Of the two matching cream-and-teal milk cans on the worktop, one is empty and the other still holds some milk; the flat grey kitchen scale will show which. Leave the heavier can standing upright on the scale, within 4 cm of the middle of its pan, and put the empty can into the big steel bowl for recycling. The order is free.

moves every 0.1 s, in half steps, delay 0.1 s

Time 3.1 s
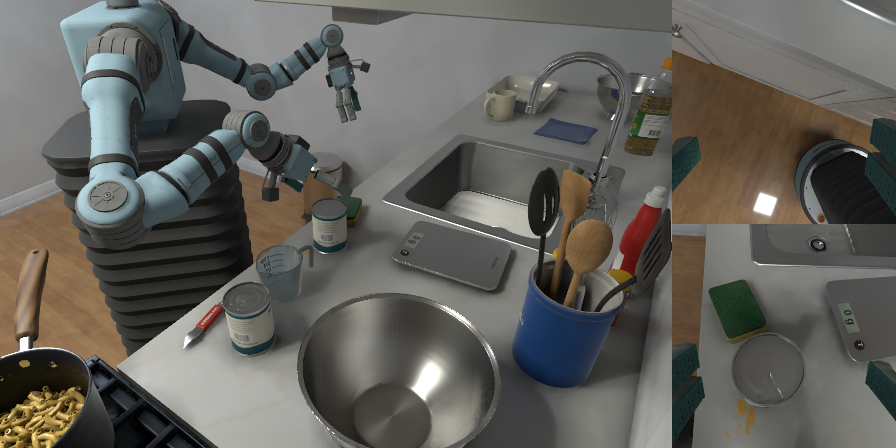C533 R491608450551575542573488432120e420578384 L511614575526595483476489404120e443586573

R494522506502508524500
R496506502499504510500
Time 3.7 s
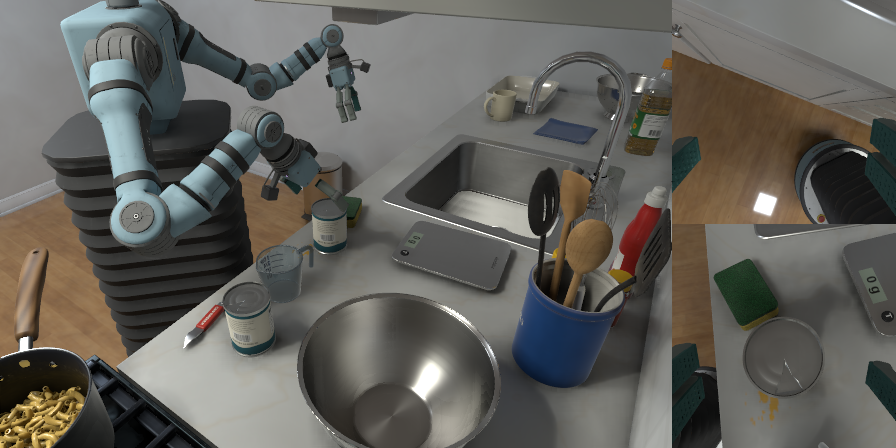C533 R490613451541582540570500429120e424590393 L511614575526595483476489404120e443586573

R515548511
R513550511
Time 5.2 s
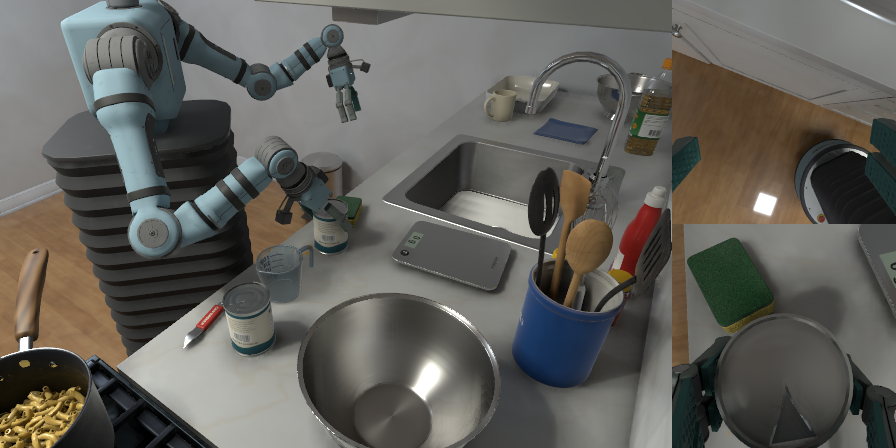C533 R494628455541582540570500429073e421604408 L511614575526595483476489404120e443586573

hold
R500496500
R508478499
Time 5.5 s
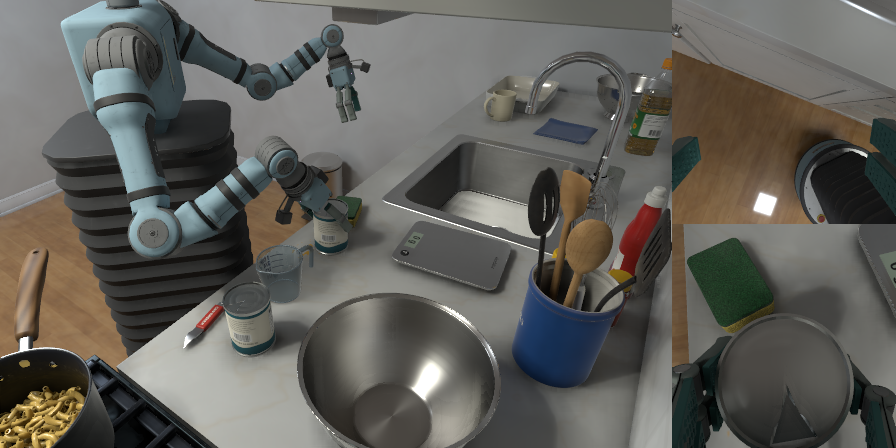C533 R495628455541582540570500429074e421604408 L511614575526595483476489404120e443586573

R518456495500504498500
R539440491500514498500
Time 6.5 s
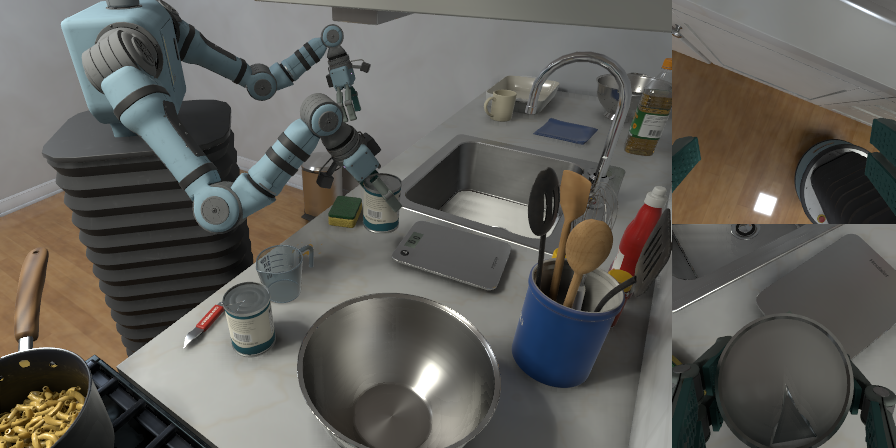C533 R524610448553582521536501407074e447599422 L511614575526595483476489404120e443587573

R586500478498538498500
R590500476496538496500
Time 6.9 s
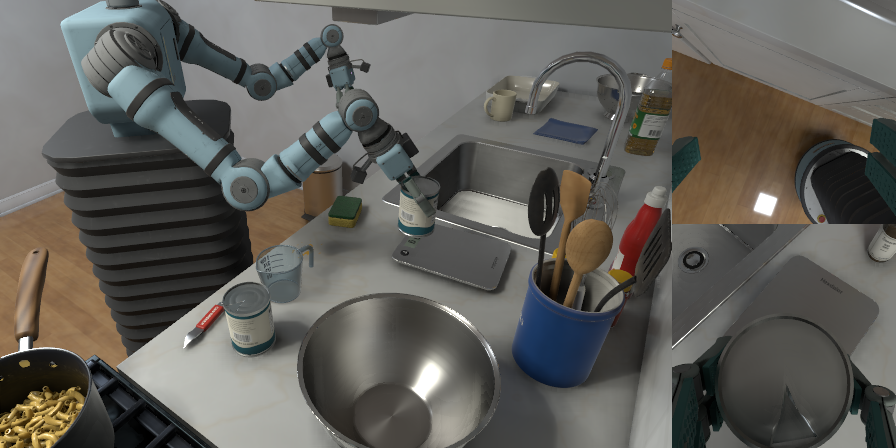C533 R542610443556583506510501400074e459593433 L511614575527595483476489403120e443587573

R569498483498520496500
R555498484498512496500
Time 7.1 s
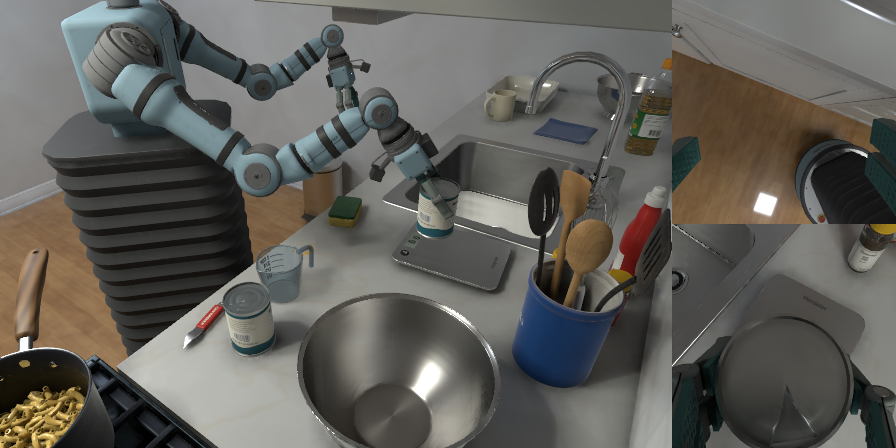C533 R551610441556583500500500400074e464588437 L511614575526595483476489404120e443587573

R543496487
R523498494
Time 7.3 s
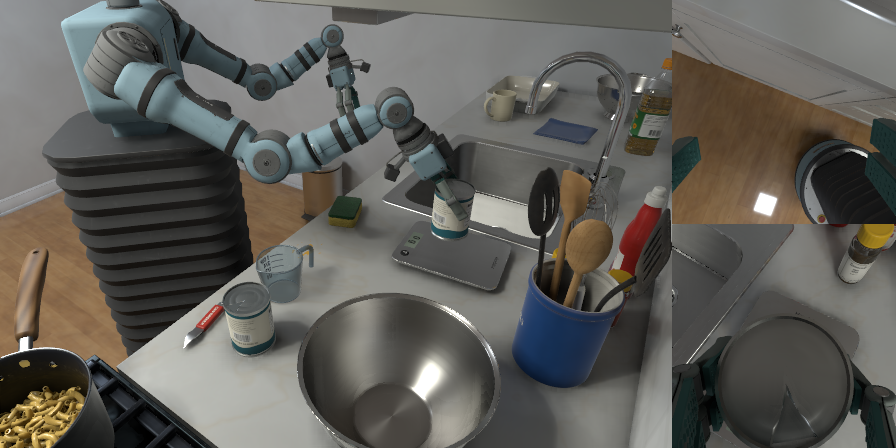C533 R557610439557582497495500400074e468582439 L511614575526595483476489404120e443587573

hold
hold
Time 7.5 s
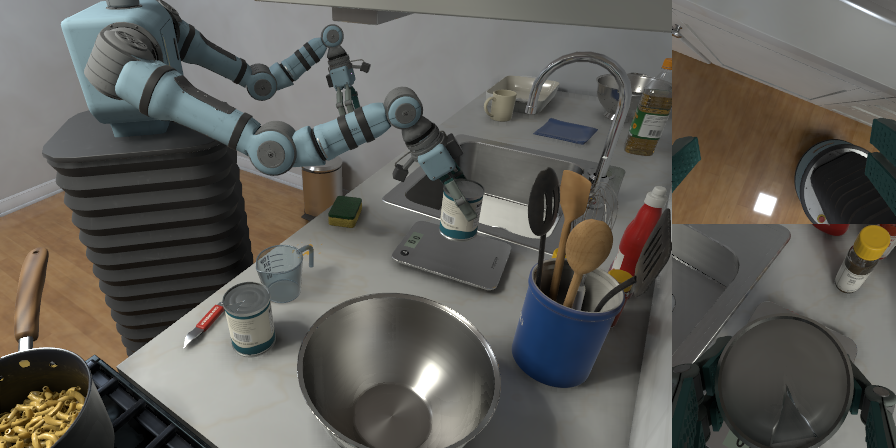C533 R560609438557582497495500400074e470579439 L511614575526595483476489404120e443587573

hold
R506520500500500502500
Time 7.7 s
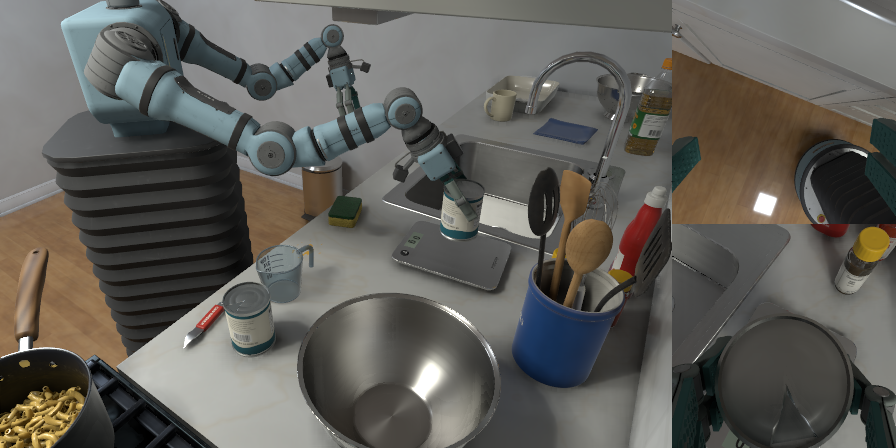C533 R560610438558581497495500400074e469580440 L511614575526595483476489404120e443586573

R514540499
R516548499
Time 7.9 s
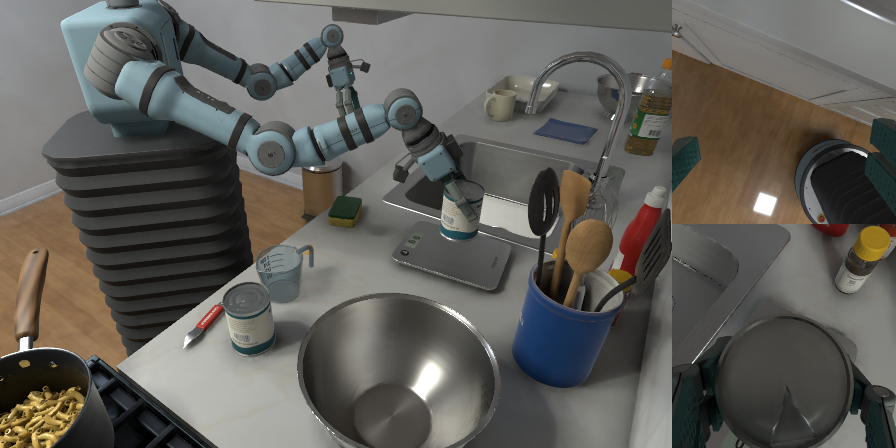C533 R561611438557582497495500400074e470579440 L511614575526595483476489404120e443586573

R514546499
R508536501
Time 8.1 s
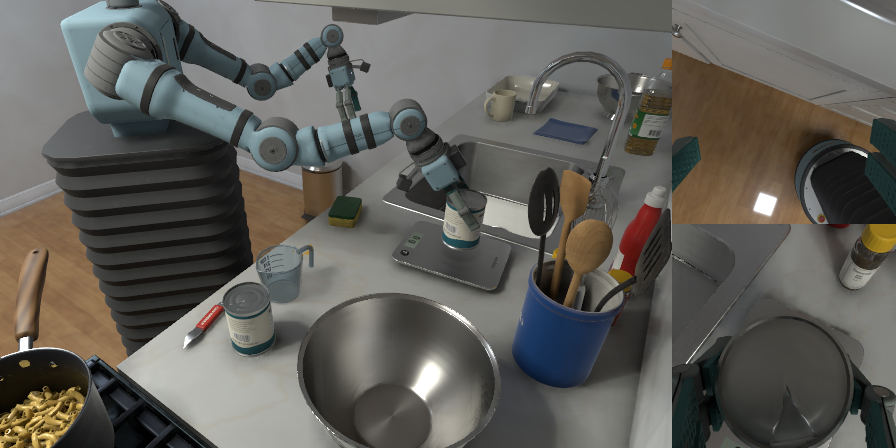C533 R563616438557582497495500400074e471578441 L511614575526595483476489404120e443586573

R502526500
R500516500
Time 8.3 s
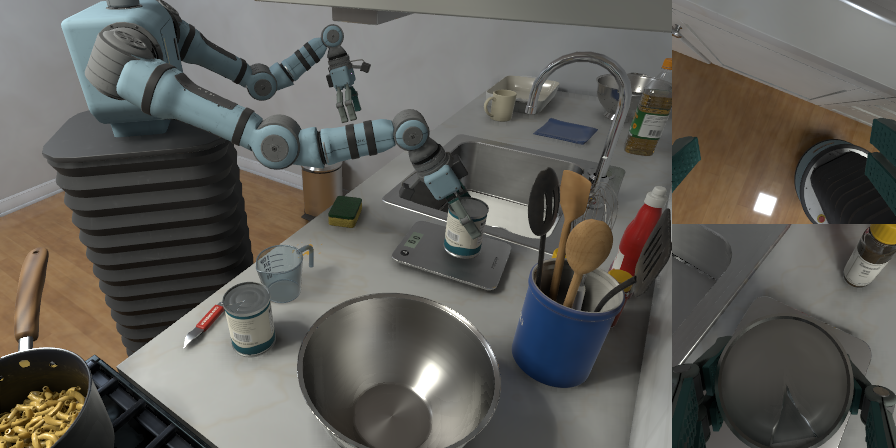C533 R564621438557582497495500400074e471577441 L511614575526595483476489404120e443586573

R498512500
R500506500
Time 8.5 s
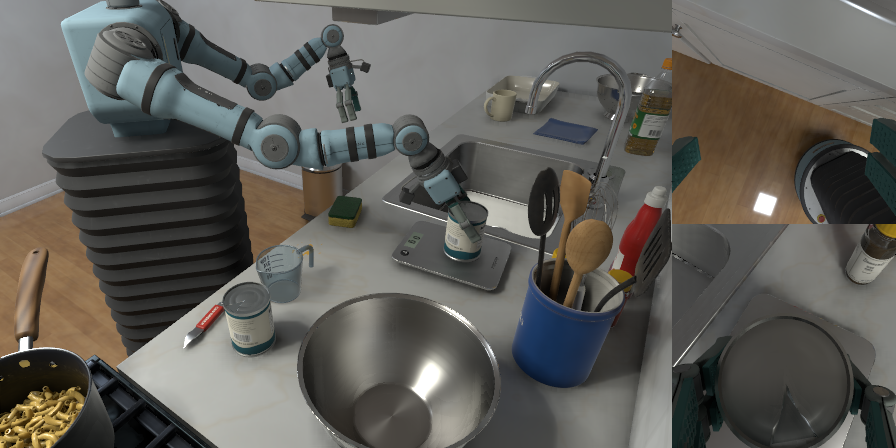C533 R564623438557582497495500400074e471577441 L511614575526595483476489404120e443586573

hold
hold
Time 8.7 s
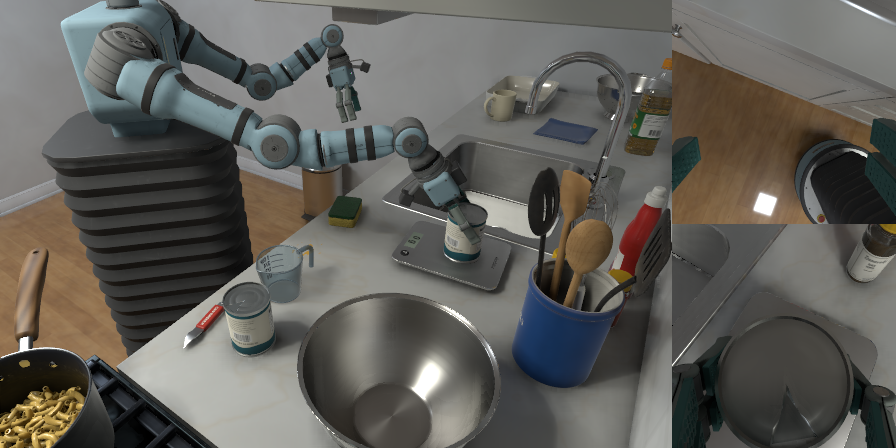C533 R564623438557582497495500400074e471577441 L511614575526595483476489404120e443586573

hold
R498498500500500500523
hold
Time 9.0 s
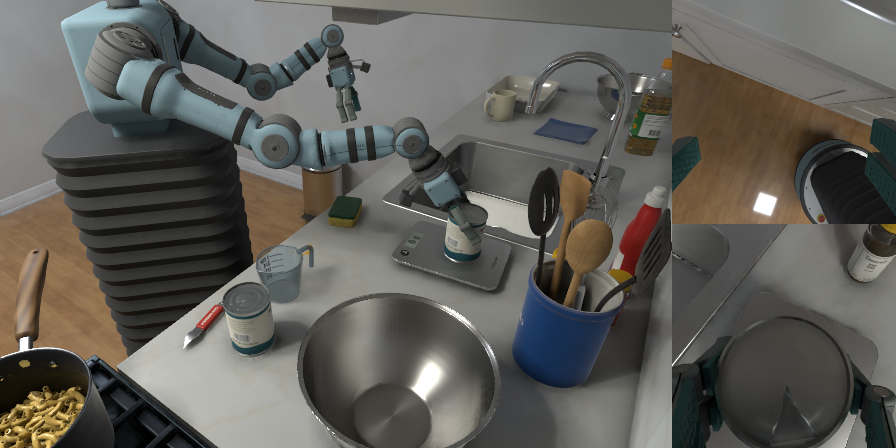C533 R564624438557582497495500400074e471577441 L511614575526595483476489404120e443586573

hold
hold
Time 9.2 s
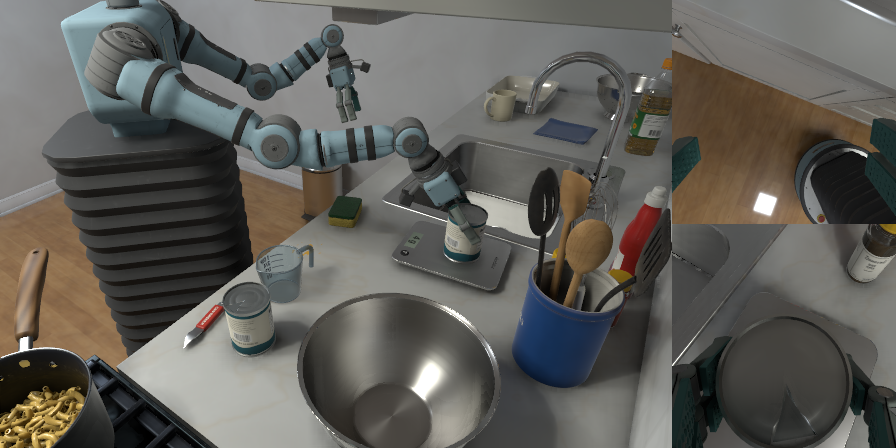C533 R564623438557582497495500400083e471577441 L511614575526595483476489404120e443586573

hold
hold
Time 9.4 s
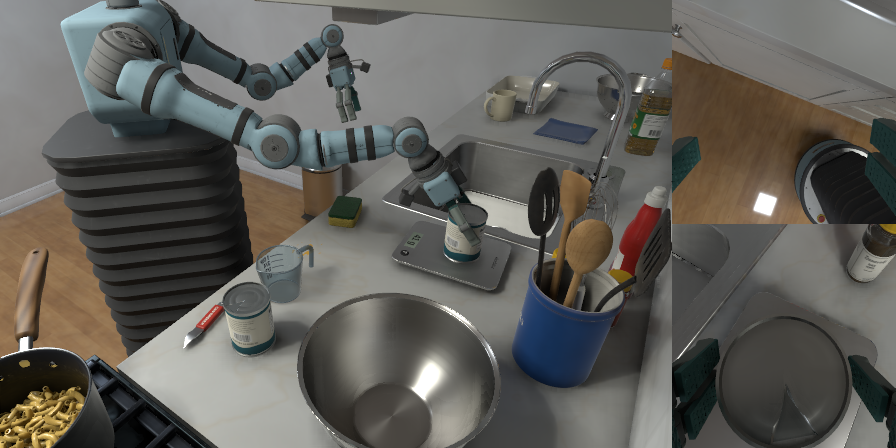C533 R564623438557582497495500400097e471577441 L511614575526595483476489404120e443586573

hold
hold
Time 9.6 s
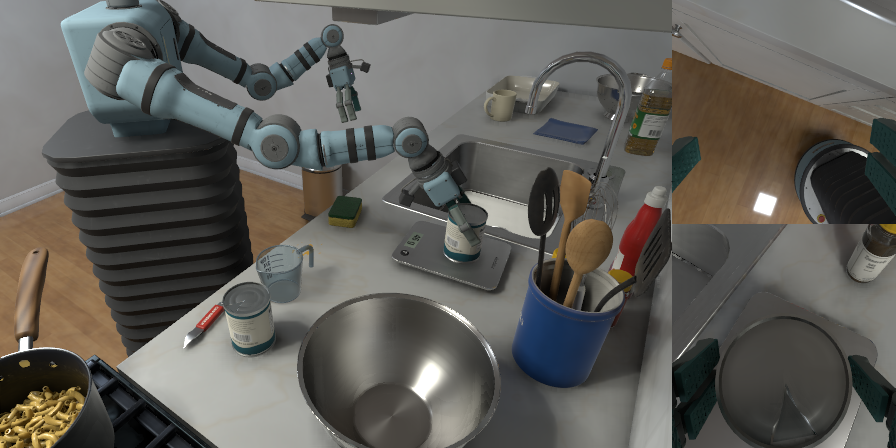C533 R564623438557582497495500400097e471577441 L511614575526595483476489404120e443586573

R500500500500500500474
hold
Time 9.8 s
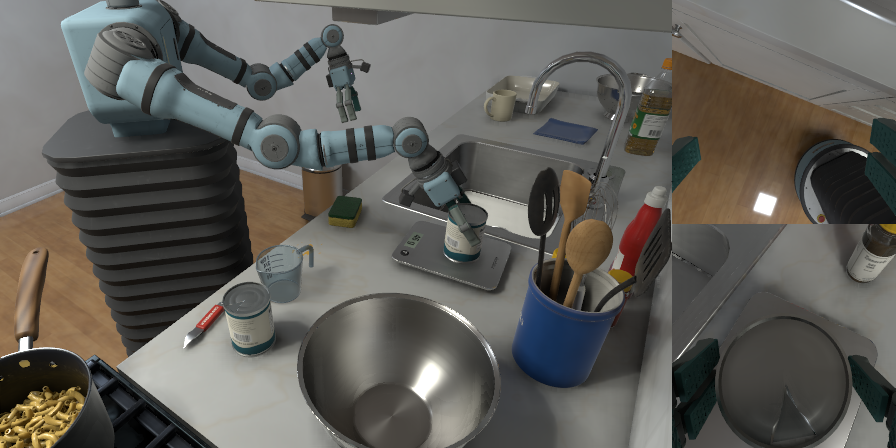C533 R564623438557582497495500400097e471577441 L511614575526595483476489404120e443586573

hold
hold
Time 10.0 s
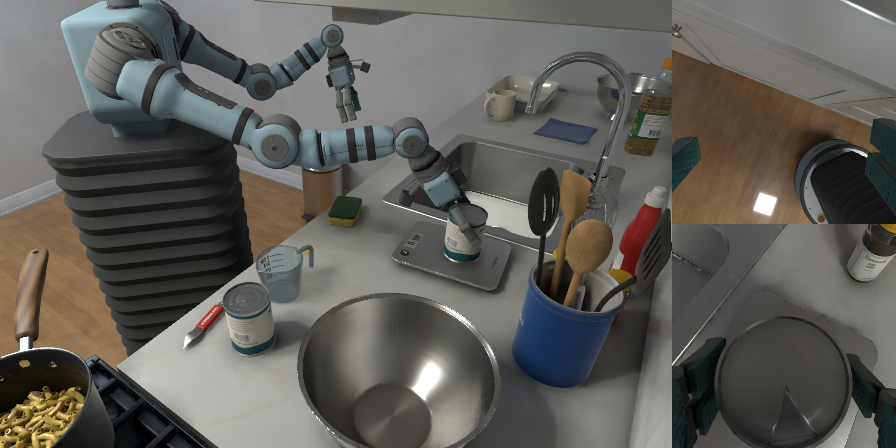C533 R564623438557582497495500400078e471577441 L511614575526595483476489404120e443586573

hold
hold
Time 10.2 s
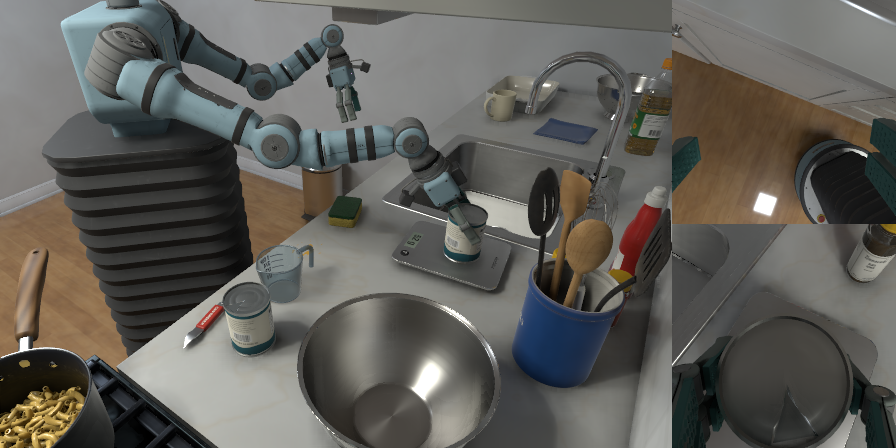C533 R564623438557582497495500400074e471577441 L511614575526595483476489404120e443586573

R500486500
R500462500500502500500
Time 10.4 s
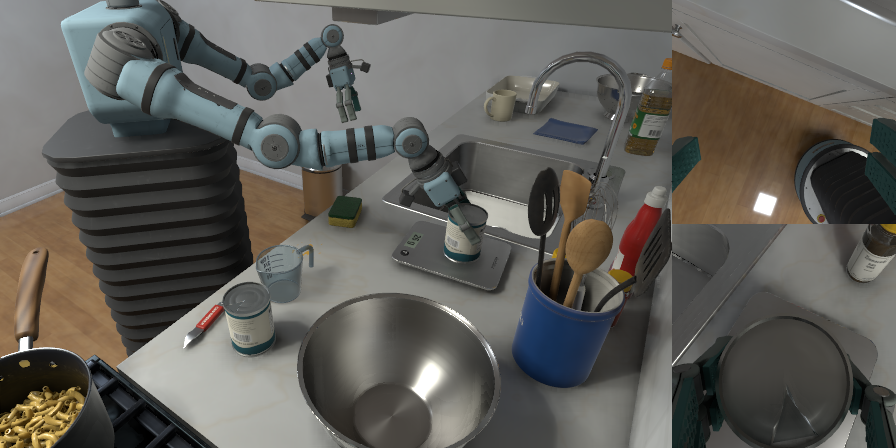C533 R564623438557582497495500400074e471577441 L511614575526595483476489404120e443586573

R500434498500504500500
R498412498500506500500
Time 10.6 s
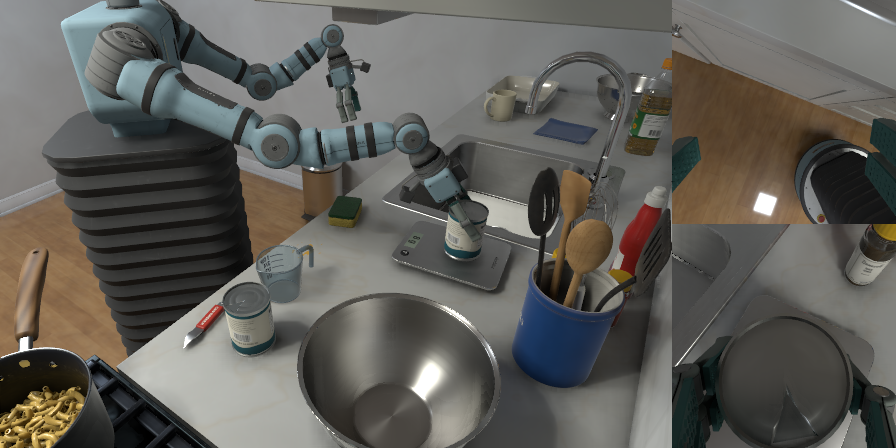C533 R564620438557582496494500400074e471577441 L511614575526595483476489404120e443586573

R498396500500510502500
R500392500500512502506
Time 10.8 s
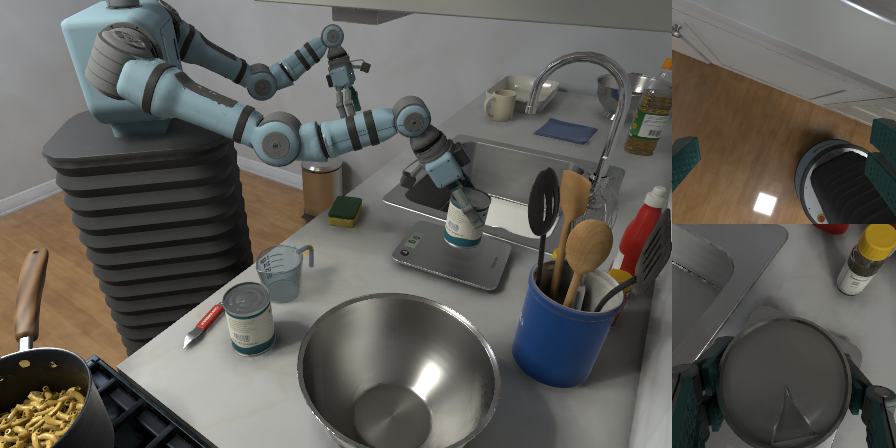C533 R564611438557582495492500400075e472575441 L511614575526595483476489404120e443586573

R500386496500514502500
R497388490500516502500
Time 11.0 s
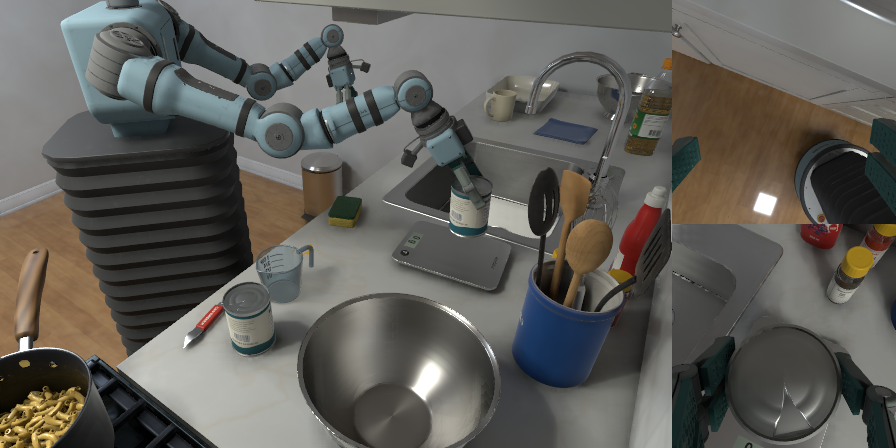C533 R564600438557582493488500401075e474570442 L511614575526595483476489404120e443586573

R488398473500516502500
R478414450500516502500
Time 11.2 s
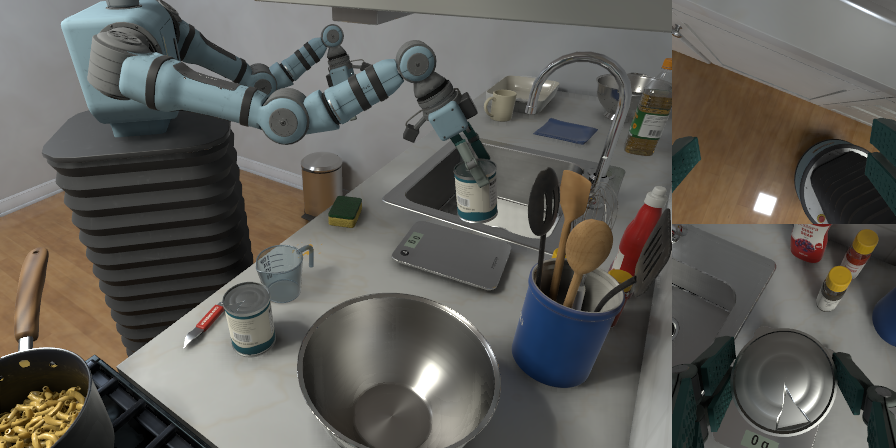C533 R564588437556582490483500402076e476564443 L511614575526595483476489404120e443586573

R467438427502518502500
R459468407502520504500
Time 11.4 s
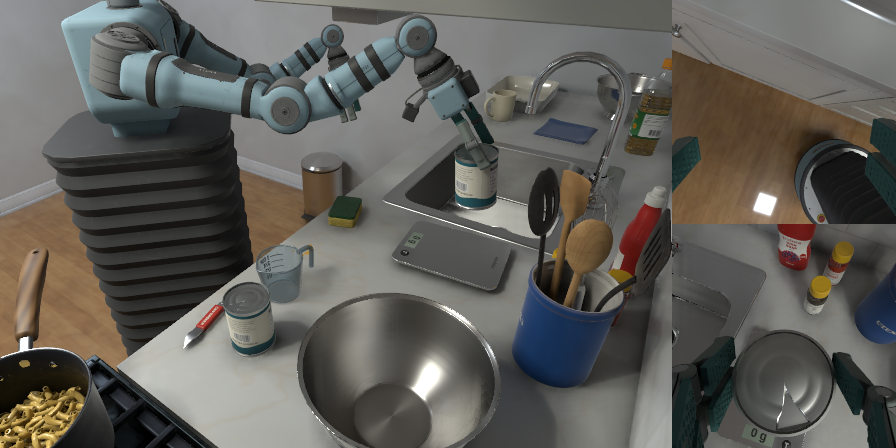C533 R562579433555583487477500403076e477560441 L511614575526595482476489404120e443586573

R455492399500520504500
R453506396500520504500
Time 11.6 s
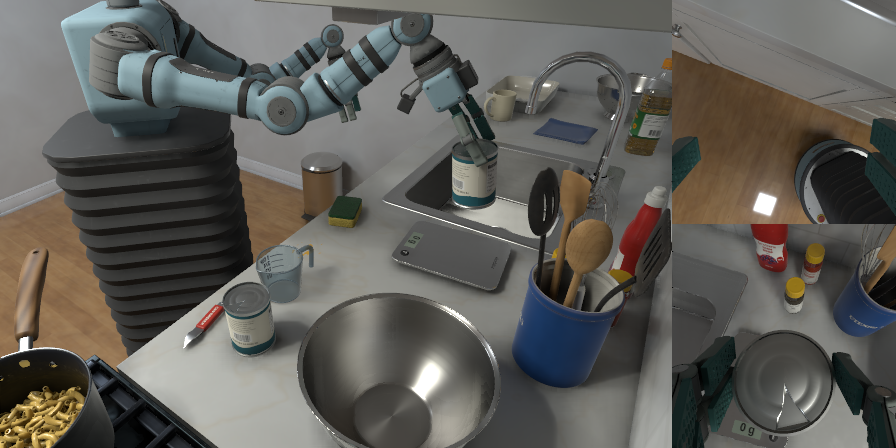C533 R558575423553583484471501404075e477559436 L511614575526595482476489404120e443586573

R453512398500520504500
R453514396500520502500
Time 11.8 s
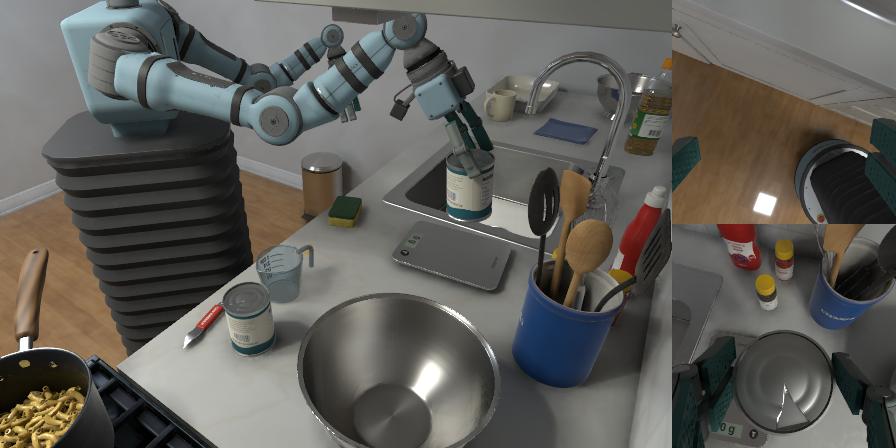C533 R553575413551584481464500407075e475562429 L511614575526595483476489404120e443586573

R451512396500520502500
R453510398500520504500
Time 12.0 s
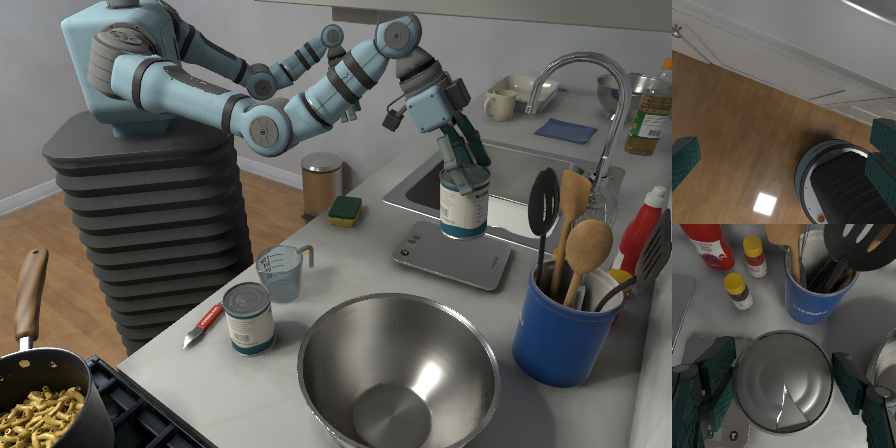C533 R548577402549584477458501409075e472564422 L511614575526595482476489404120e443586573

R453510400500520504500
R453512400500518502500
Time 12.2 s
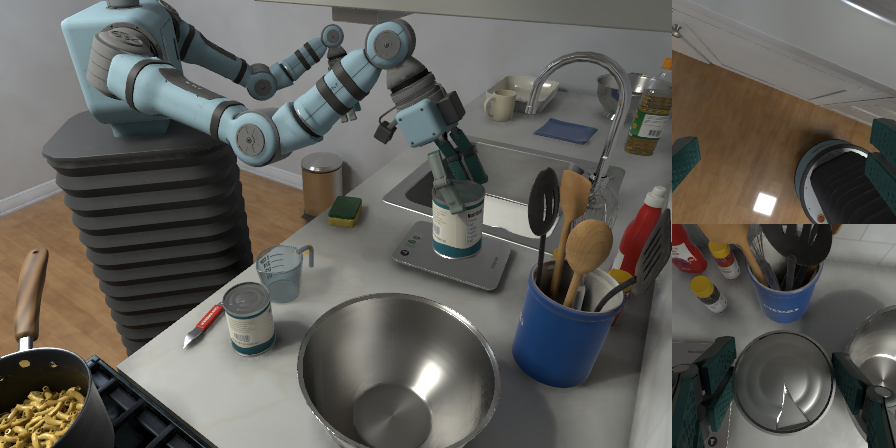C533 R543578391547585474451500413075e469564415 L511614575526595482476489404120e443586573

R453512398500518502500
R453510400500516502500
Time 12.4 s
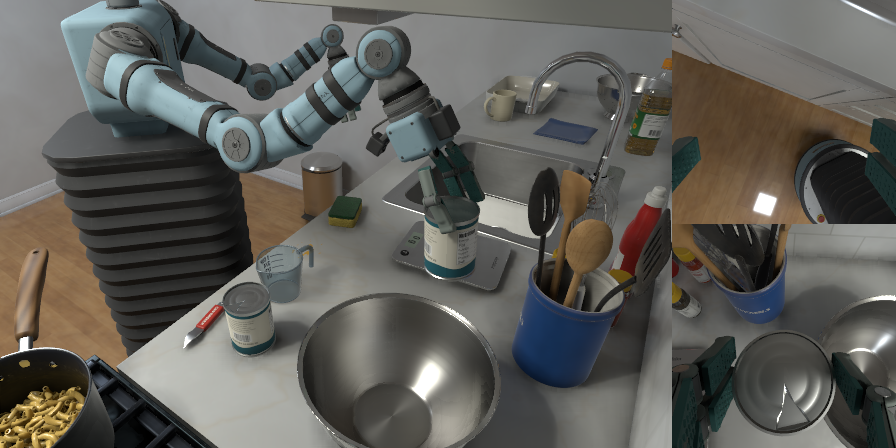C533 R539579380544585472446500416075e465564408 L511614575526595482476489404120e443586573

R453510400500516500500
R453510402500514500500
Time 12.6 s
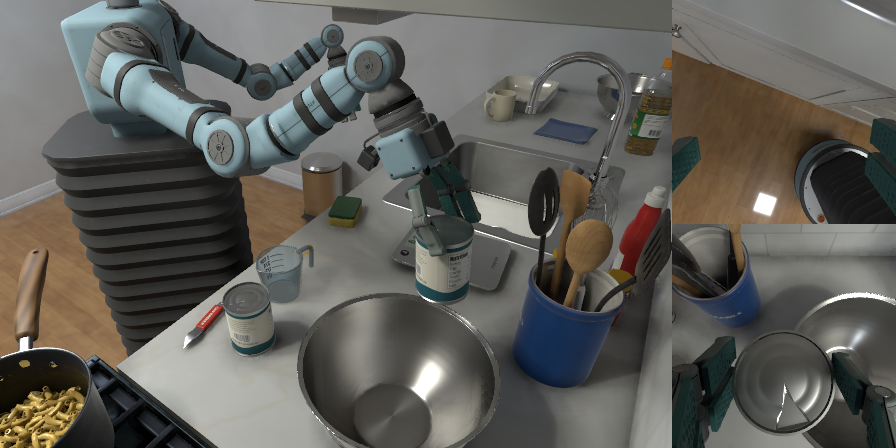C533 R534580369542586470441500419075e461563403 L511614575526595482476489404120e443586573

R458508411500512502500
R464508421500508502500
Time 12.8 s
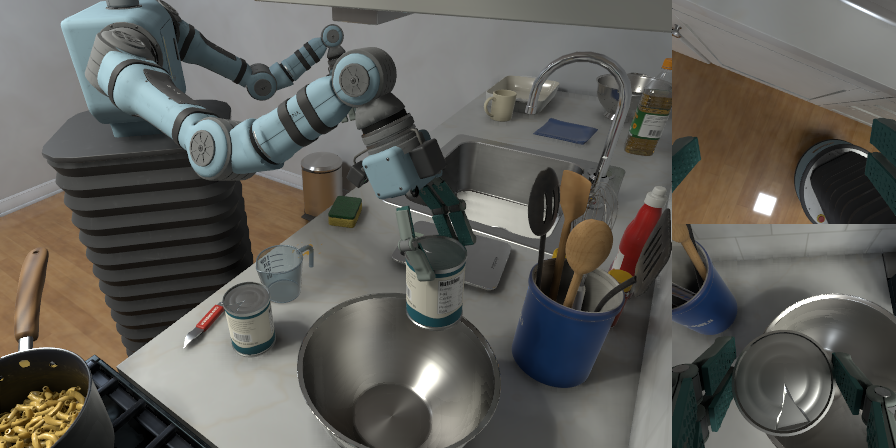C533 R529582359540586468437501423075e457561398 L511614575526595482476489404120e443586573

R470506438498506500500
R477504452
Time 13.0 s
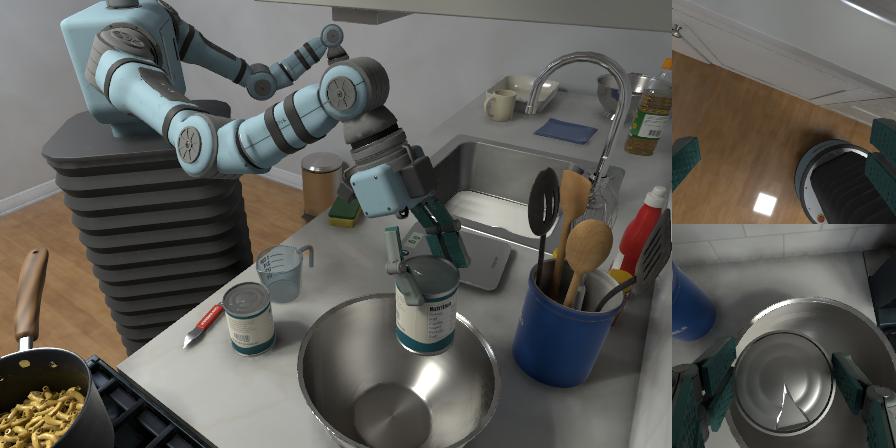C533 R525583350539586467434501425075e455559395 L511614575526595483476489404120e443586573

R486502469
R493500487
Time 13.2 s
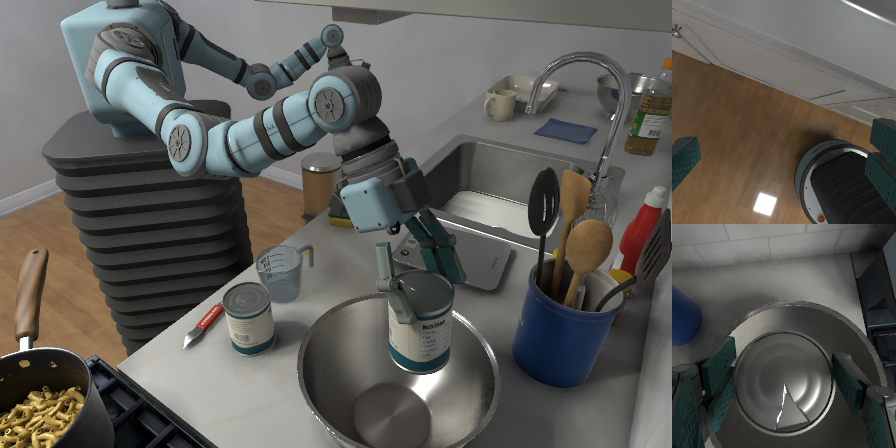C533 R523583344538586466433501425075e453558393 L511614575526595483476489404120e443586573

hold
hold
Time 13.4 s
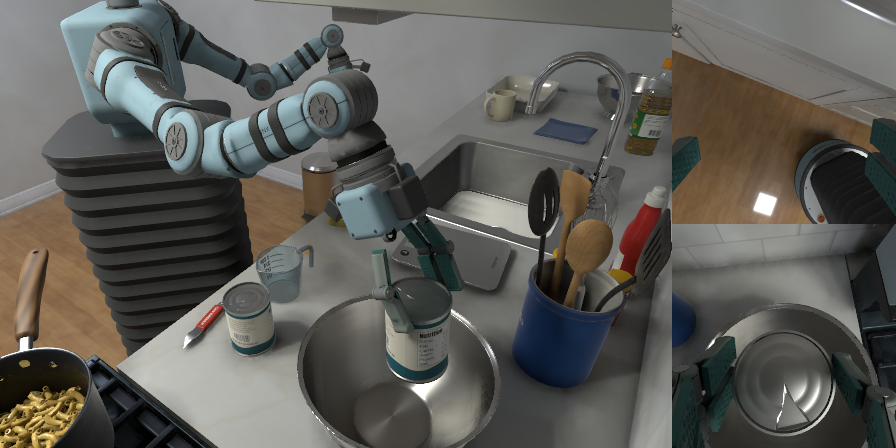C533 R522584343538586466433500425075e453557392 L511614575526595483476489404120e443586573

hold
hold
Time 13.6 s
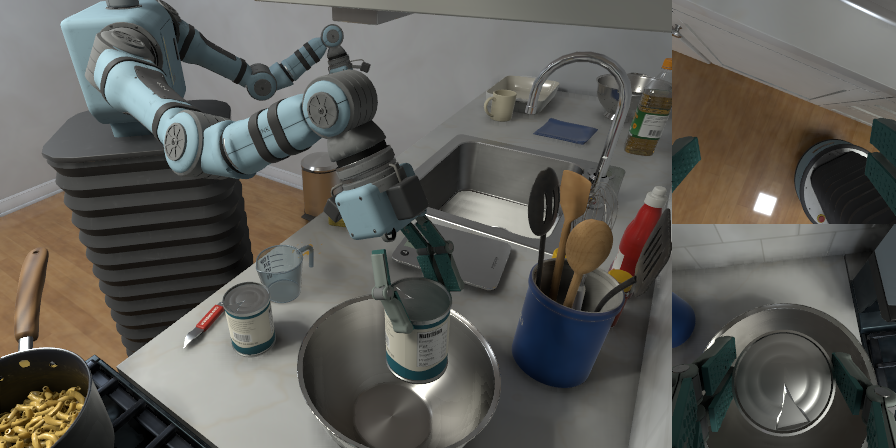C533 R522584343538586466433500425075e453557392 L511614575526595483476489404120e443586573

R500520502502500502500
R500546504
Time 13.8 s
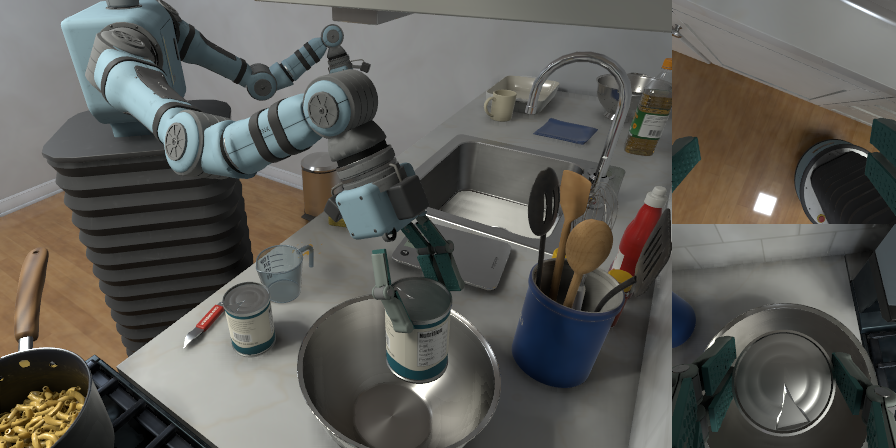C533 R522584343538586466433500425075e453557392 L511614575526595483476489404120e443586573

R500570504504500504500
R498584504504500504500
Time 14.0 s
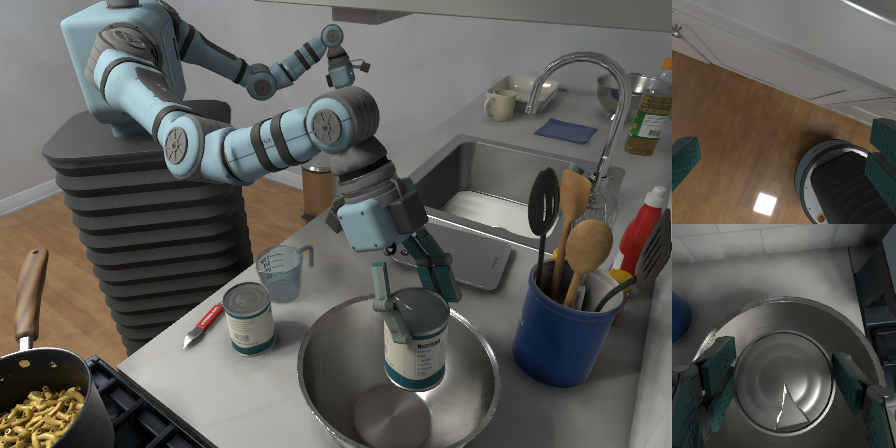C533 R522590343537586466433500426075e452559392 L511614575526595483476489404120e443586573

R498590504504500504500
R498584502504500504500
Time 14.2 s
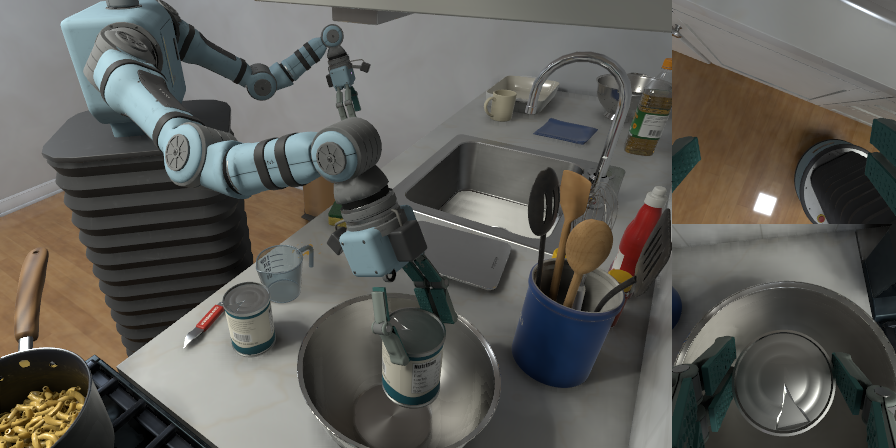C533 R522600344536588468433500426075e452562392 L511614575526595483476489404120e443586573

R498572502
R500556502
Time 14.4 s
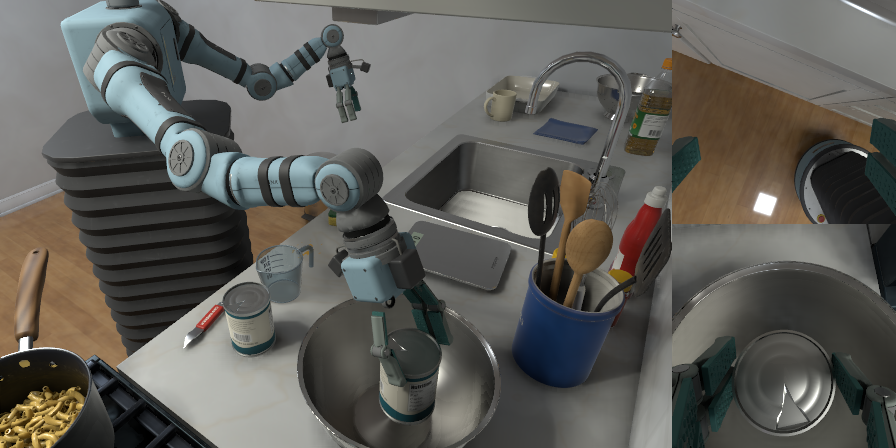C533 R522609344534589470433500426075e452565393 L511614575526595483476489404120e443586573

R498540502
R498528502
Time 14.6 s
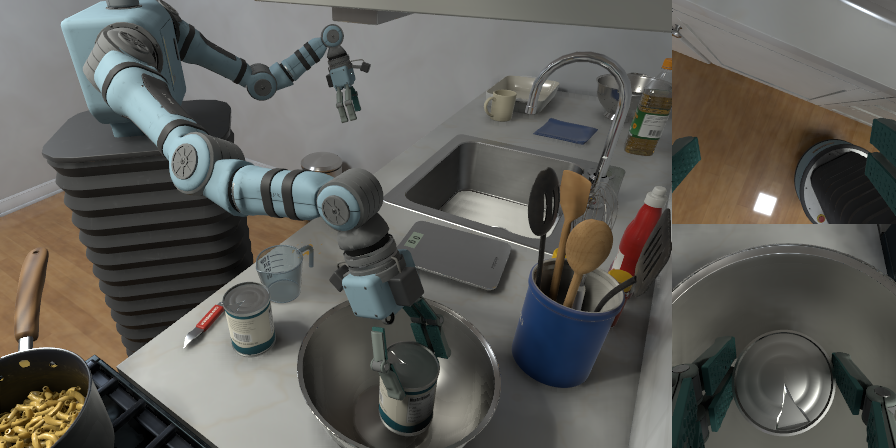C533 R522614344534589469433500426075e452567394 L511614575526595483476489404120e443586573

R500518500
R500512500
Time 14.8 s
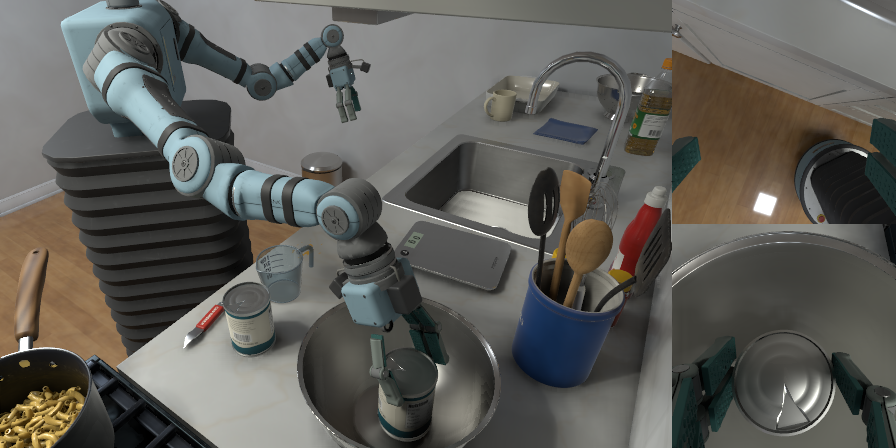C533 R522617344534589469433500426075e452568395 L511614575526595483476489404120e443586573

R500506500
hold
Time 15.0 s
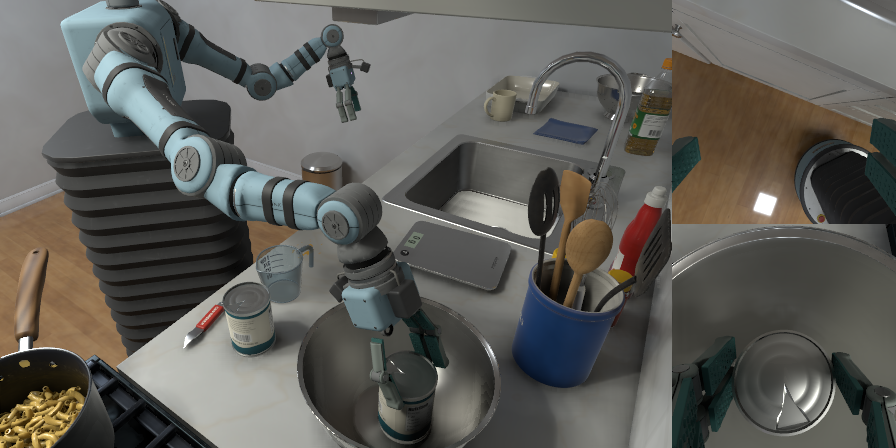C533 R522618344534589469433500426075e452568395 L511614575526595483476489404120e443586573

hold
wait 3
R498498502
